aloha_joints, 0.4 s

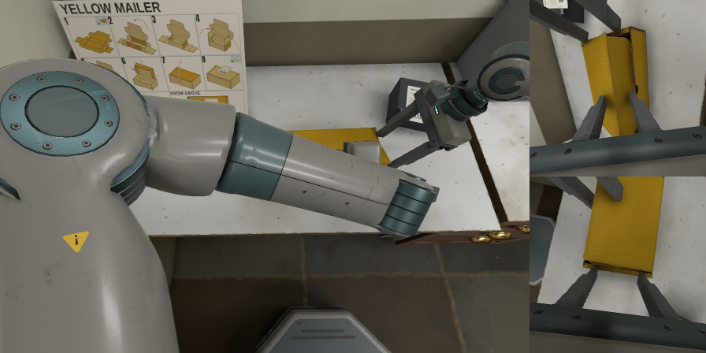R joints 98 27 -115 84 115 -54 -46, 679 -80 82, -1 35 -94, 100 4 1, 80. L joints 102 19 -117 119 53 -75 23, 626 54 109, 58 2 -81, -81 -4 -58, 47. Torso joints 679. Base. Camera 383 211 636, 38 1 -92, -1 -100 -1
[1.779, 0.339, -2.040, 2.075, 0.918, -1.305, 0.397, 0.36, 1.718, 0.467, -2.013, 1.466, 2.011, -0.947, -0.797, 0.62, 0.679, 0.000, 0.000, 0.000]

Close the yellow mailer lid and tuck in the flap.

[1.773, 0.339, -2.042, 2.077, 0.908, -1.307, 0.404, 0.36, 1.710, 0.459, -2.018, 1.457, 2.009, -0.948, -0.797, 0.63, 0.679, 0.000, 0.000, 0.000]
